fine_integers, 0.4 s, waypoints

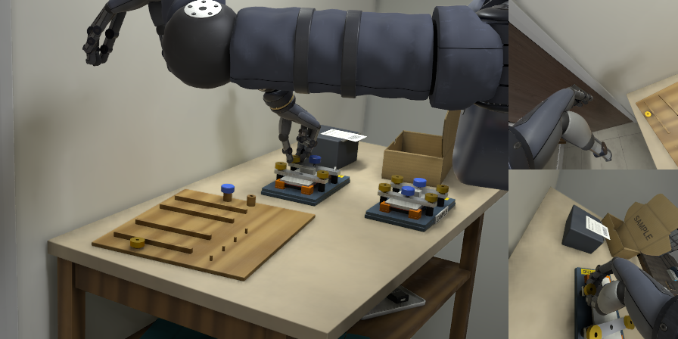R 516 -649 59, 0 0 -100, -62 -78 0, 16, tips 11 31 124, 24 61 125, 8 62 125, -10 43 56, -22 42 51. L 610 -4 358, 0 0 -100, -100 0 0, 96, tips 15 12 123, 21 -106 124, 4 -106 125, -13 -107 122, -28 -104 102. Base. Camera 72 1142 578, 28 -92 -29, -95 -30 6
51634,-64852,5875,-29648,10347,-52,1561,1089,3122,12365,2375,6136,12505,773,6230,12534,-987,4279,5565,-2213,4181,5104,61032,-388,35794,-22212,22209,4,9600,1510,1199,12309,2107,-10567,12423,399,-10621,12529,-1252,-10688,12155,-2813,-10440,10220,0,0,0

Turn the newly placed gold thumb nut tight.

51709,-64863,5881,-29621,10410,-69,1909,1063,2879,12378,2338,6354,12517,702,6487,12540,-1003,4223,5587,-2153,4102,5135,61090,-351,35773,-22219,22213,4,9600,1510,1197,12309,2107,-10567,12423,399,-10621,12529,-1252,-10688,12155,-2813,-10440,10220,3,0,-4
